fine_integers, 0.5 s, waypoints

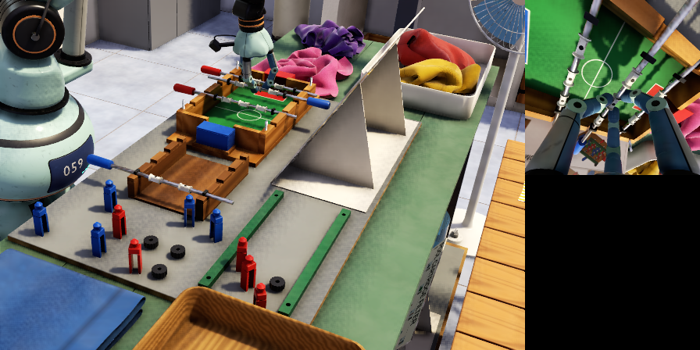R 299 382 92, 9 9 -99, -1 100 9, 17, tips 0 -8 147, 16 12 148, -17 12 149. Base. Camera 885 -962 726, -32 79 -52, 91 41 6
29869,38176,9151,-72,30459,1396,1673,0,-789,14657,1628,1203,14782,-1700,1227,14875,0,0,0

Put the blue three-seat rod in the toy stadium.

29899,38169,7534,-76,30343,1346,184,0,437,13964,654,355,14292,-682,428,14376,-6,3,0
